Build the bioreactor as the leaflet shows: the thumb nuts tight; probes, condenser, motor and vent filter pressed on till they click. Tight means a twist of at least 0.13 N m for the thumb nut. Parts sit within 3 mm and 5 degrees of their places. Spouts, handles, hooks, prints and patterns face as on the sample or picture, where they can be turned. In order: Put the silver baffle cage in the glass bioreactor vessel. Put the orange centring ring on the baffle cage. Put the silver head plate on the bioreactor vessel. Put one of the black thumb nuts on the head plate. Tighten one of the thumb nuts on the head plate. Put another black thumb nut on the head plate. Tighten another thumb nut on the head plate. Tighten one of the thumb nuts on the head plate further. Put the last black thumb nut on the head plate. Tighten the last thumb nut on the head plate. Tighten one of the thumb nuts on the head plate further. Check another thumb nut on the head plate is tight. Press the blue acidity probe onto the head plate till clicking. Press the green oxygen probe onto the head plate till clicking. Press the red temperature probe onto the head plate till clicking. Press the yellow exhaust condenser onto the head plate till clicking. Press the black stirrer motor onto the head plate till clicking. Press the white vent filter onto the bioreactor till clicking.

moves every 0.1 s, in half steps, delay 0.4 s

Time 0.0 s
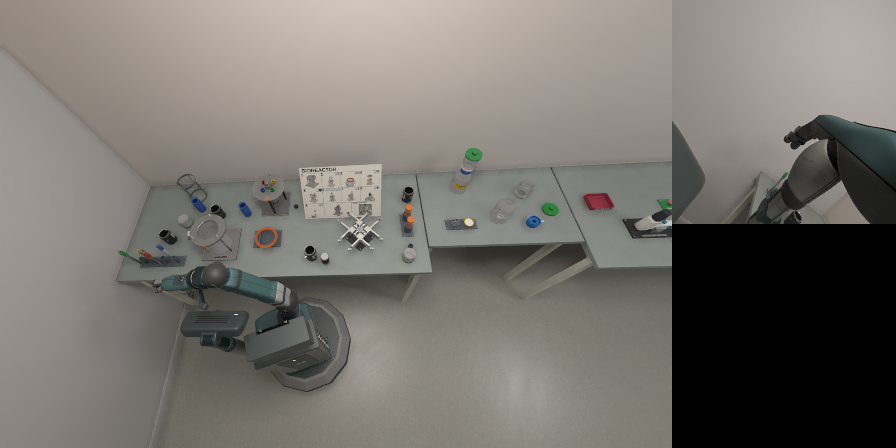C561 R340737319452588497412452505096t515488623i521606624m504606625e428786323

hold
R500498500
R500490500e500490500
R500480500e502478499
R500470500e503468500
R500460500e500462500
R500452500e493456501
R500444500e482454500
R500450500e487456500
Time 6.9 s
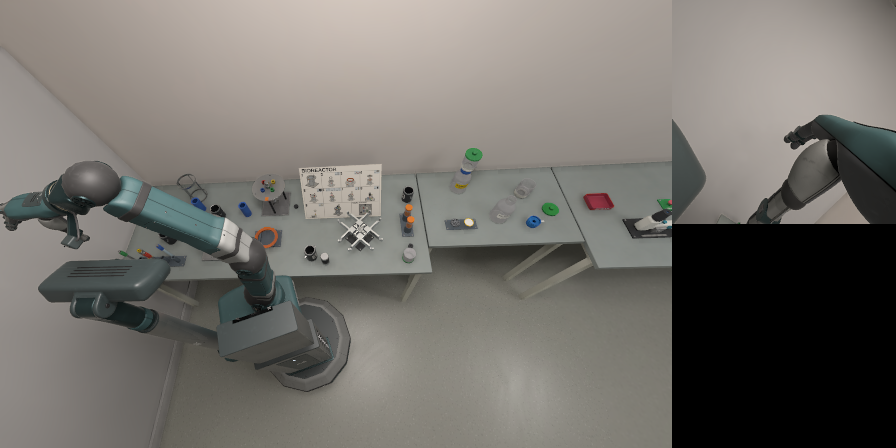C561 R340620319452588497412452505096t515488623i521606624m504606625e428669323

R497484527500510494500
R485506544500518494500
R484526567499526493500
R488540584499532493500
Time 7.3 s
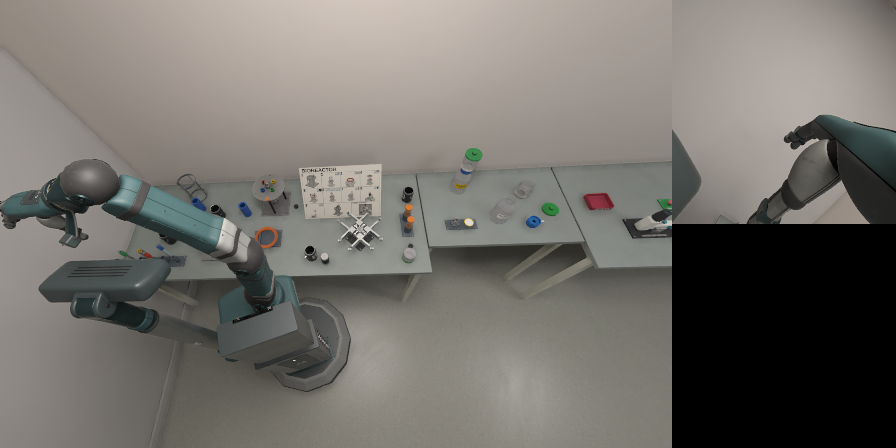C561 R341618319452588497412452505096t515488623i521606624m504606625e427669323

R490548596499536490500
R495550602499536490500
R506548603499536490500
R517548606497538490500
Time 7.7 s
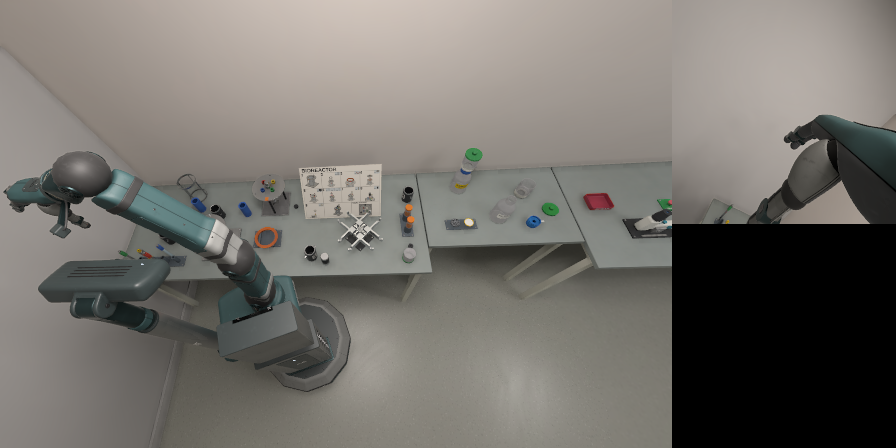C561 R338621330457590503412457519096t515488623i521606624m504606625e421668322

R527544606497538490500
R535544605497538490500
R542542601497536490500
R551540599495536491500
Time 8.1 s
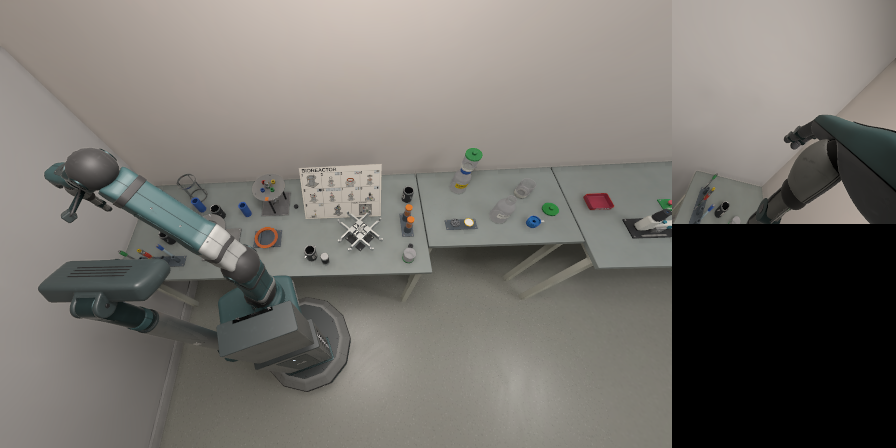C561 R337630348464593511416463539096t515488623i521606624m504606625e425669317

R559540597495536491500
R567540593495536491500
R573538588493536492500
R577538584493536492500
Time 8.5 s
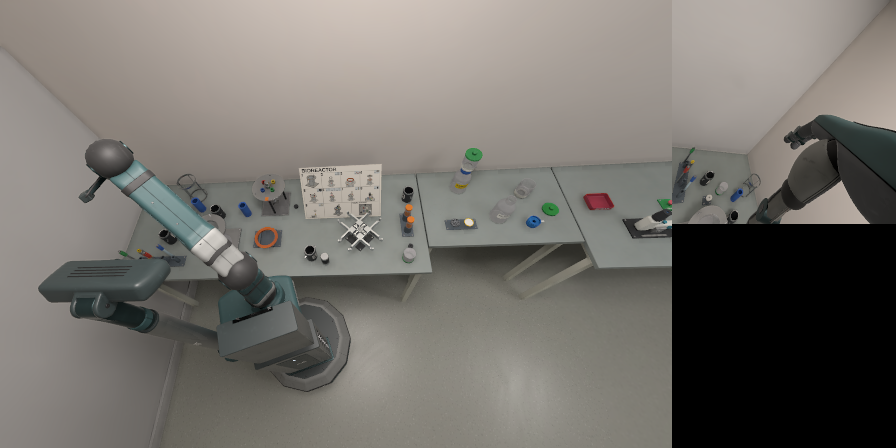C561 R345640371475596516428471563096t515488623i521606624m504606625e424669313

R582540577493536492500
R588540572492536494500
R593540565492534494500
R596542563492534494500
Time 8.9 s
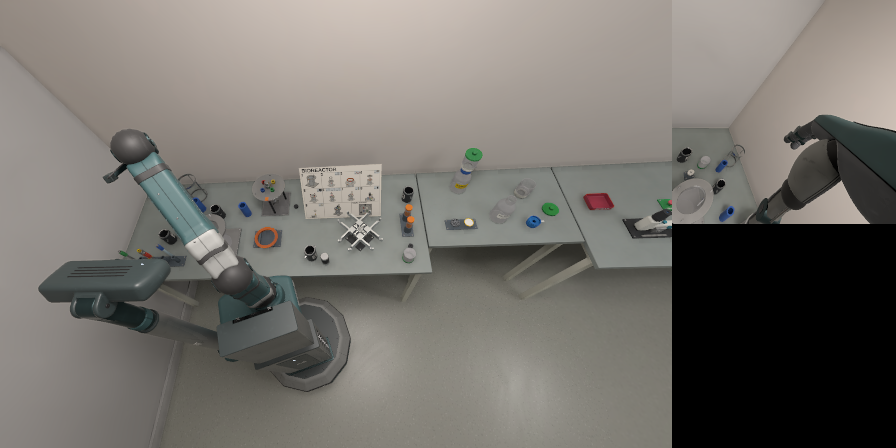C561 R358649389485598516446478581096t515488623i521606624m504606625e421669310

R598544556492534494500
R601544550490532495500
R603546543490532495500
R605550539492532497500
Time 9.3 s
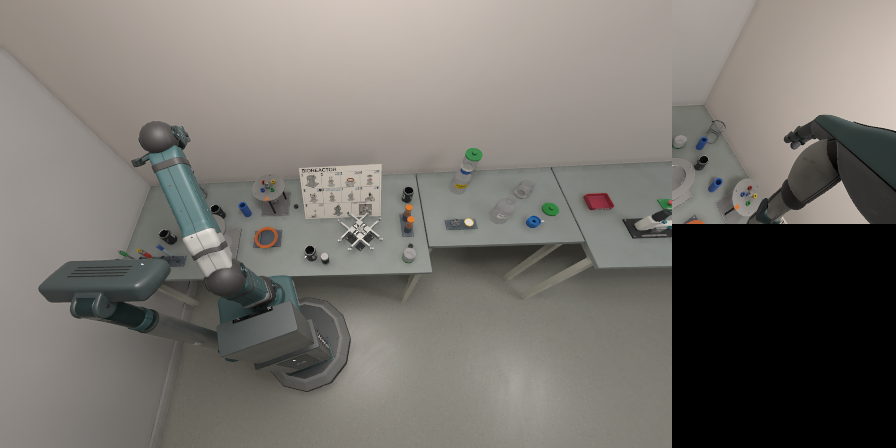C561 R373656402491599513465485592096t515488623i521606624m504606625e417669309

R607552532490530498500
R604554526490530498500
R605558524490528498500
R603562519490528498500
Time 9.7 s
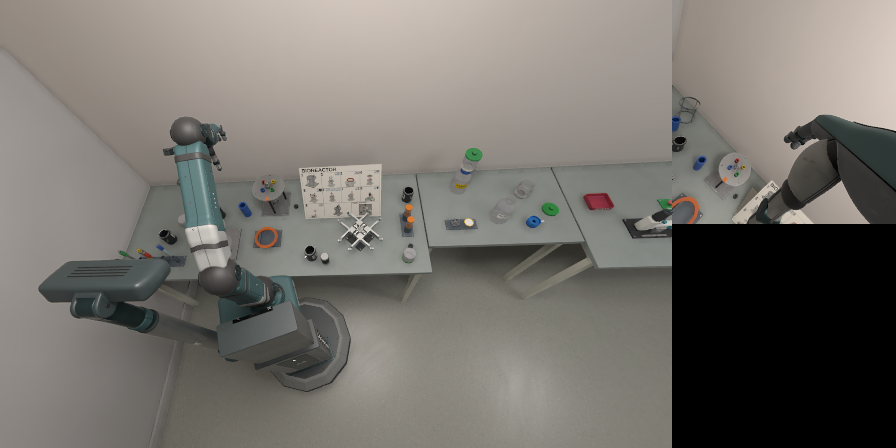C561 R395667413497600507490493599096t515488623i521606624m504606625e413669310

R601566513489526499500
R598570510490524501500
R594576509490524501500
R592578506490522501500
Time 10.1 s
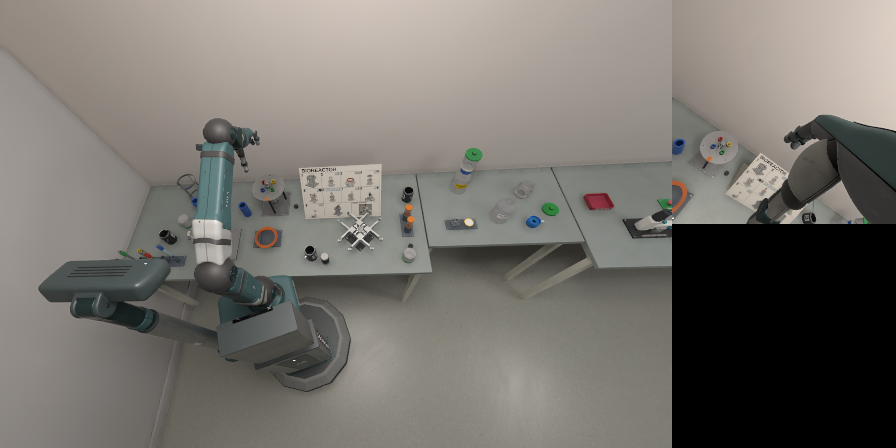C561 R415679419498600500511500599096t515488623i521606624m504606625e410668311

R588582504490520501500
R582586503490518501500
R576590503491516502500
R574594503491516502500
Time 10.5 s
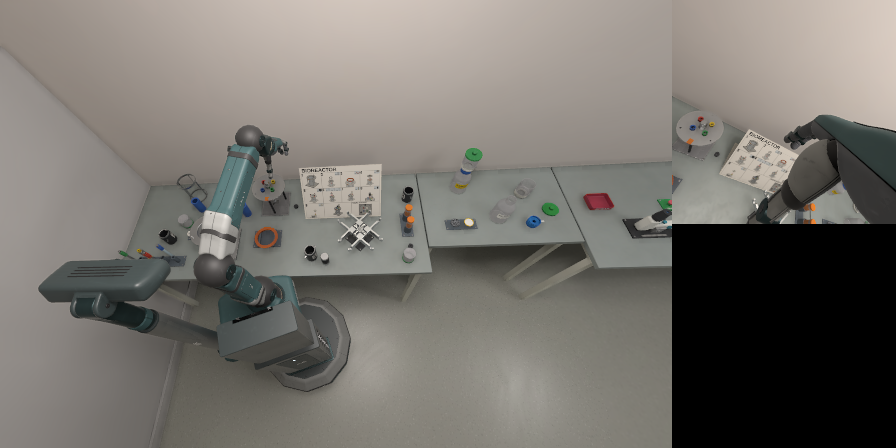C561 R433694421496600493529508595096t515488623i521606624m504606625e409668315

R569596504490514503500
R564598503490512503500
R559600505491510502500
R554600504493510504500
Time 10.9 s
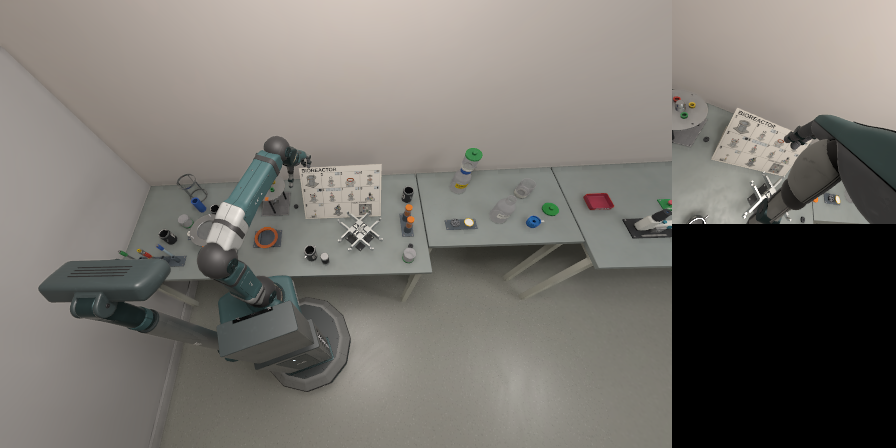C561 R449712422493599486540516590096t515488623i521606624m504606625e410667320

R548596506493508504500
R542590509493506504500
R528570508494504502500
R516548507
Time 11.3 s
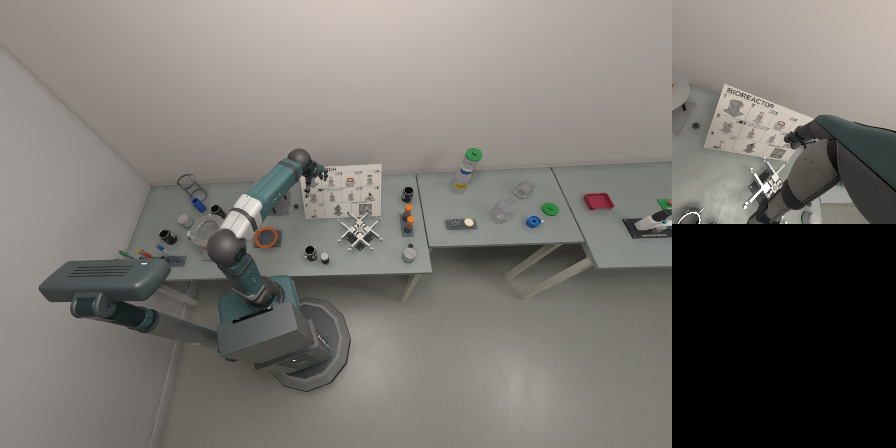C561 R461733423488597480547523585096t515488623i521606624m504606625e414668329

R507526502498500501500
R503510500
hold
hold
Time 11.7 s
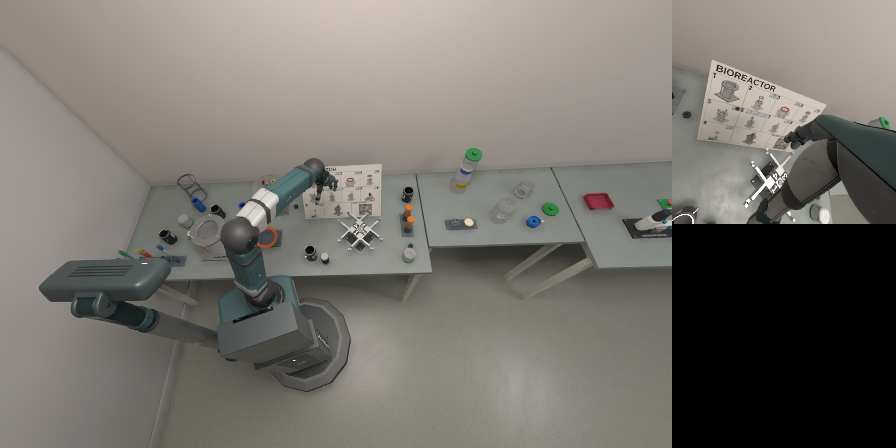C561 R468750425485596476550529581096t515488623i521606624m504606625e420669338

hold
B500500503
B499500509
B498500518
B496500527
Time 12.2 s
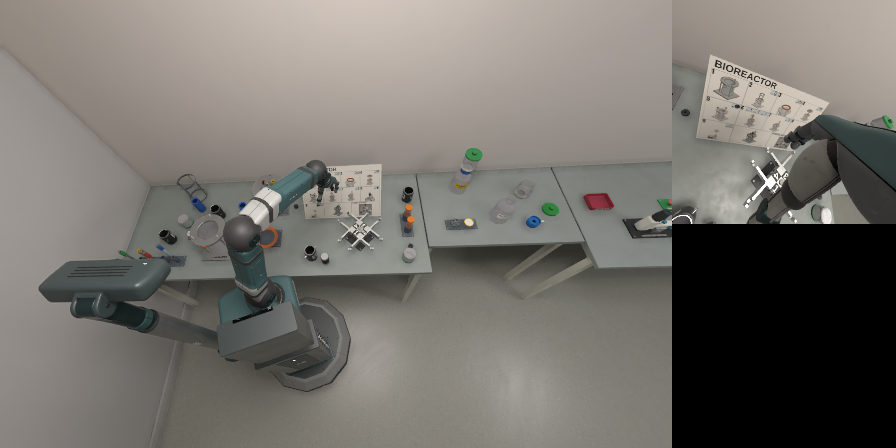C561 R469752425484596475550530581096t515488623i521606624m504606625e421670340

B495500535
R499500498 B495500541
B495500548
R498500501 B493500555
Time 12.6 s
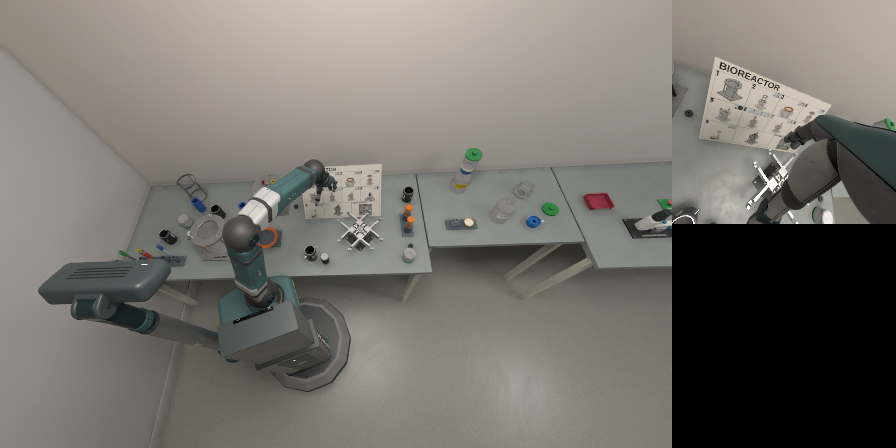C561 R467752426485596475549530582096t515488623i521606624m504606625e421670340

B492500561
B492499567
B491499572
R498500501 B490499576
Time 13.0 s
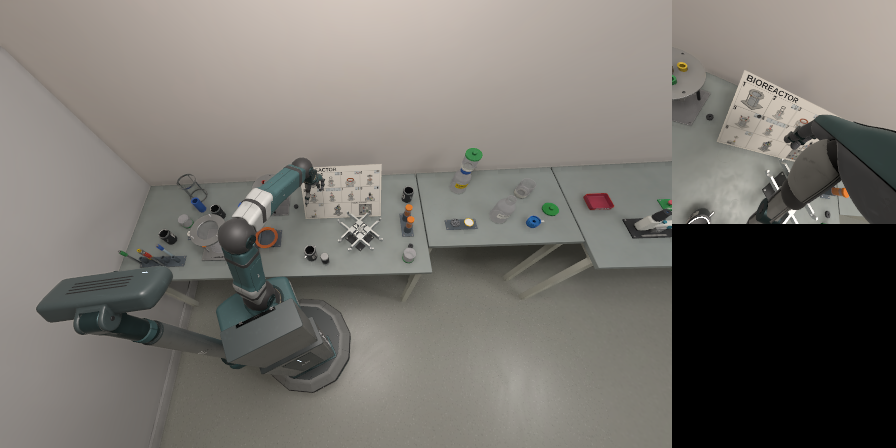C561 R453752429488596473538529588096t515488623i521606624m504606625e418670338

R499500498 B490499578
B490499582
B490499584
B489499585
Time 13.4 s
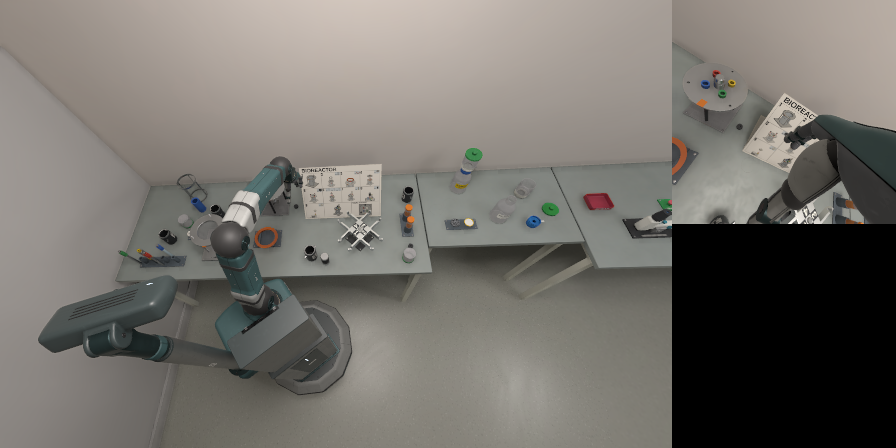C561 R430752431494596471520530593096t515488623i521606624m504606625e413670335

B489499585
B489499584
B490499583
B490499582
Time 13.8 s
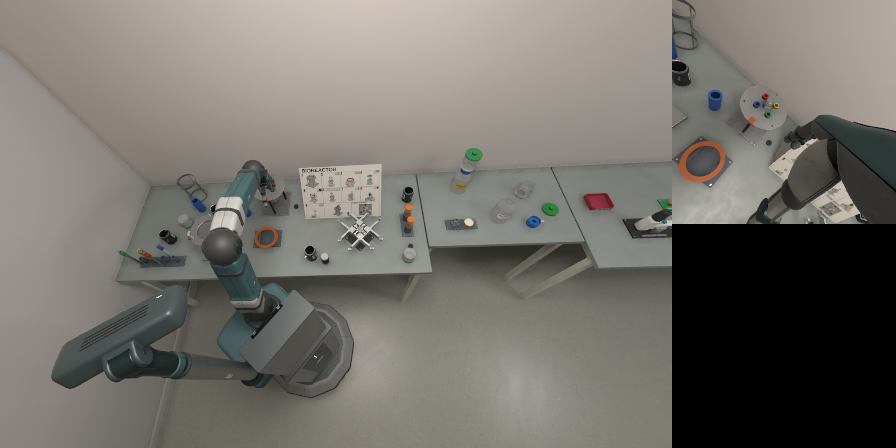C561 R402752427501596470498530596096t515488623i521606624m504606625e409670330

B490499579
B491499575
B491499571
B492499566
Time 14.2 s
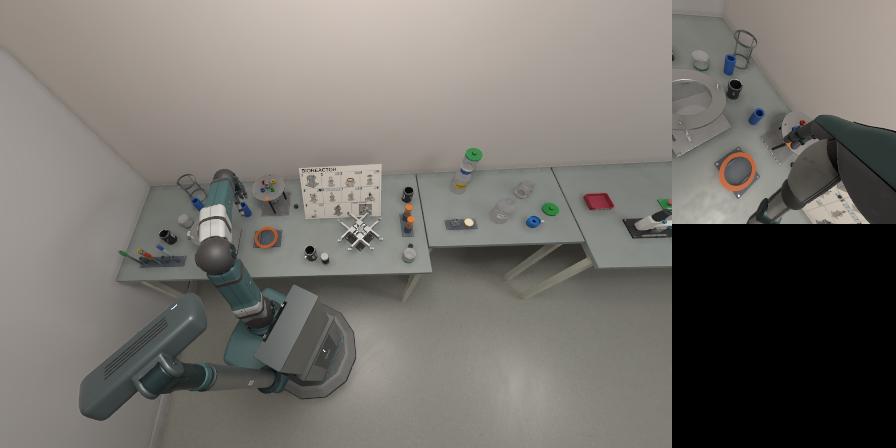C561 R376752416508596472474530592096t515488623i521606624m504606625e406670323

B492499560
B493499554
B494499548
B496499541
